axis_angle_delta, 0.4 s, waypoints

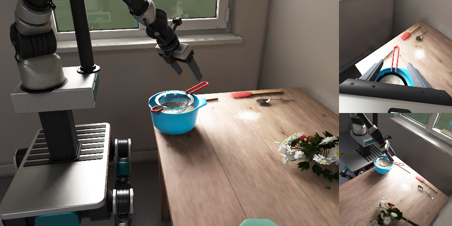R -8 527 189, -39 47 -79, 77 64 0, 87. Camera 988 308 579, -87 12 -48, 15 99 -1

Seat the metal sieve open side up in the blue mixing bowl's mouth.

position: 0.8 -1.0 2.6; rotation: -0.62 0.37 0.69 0.3
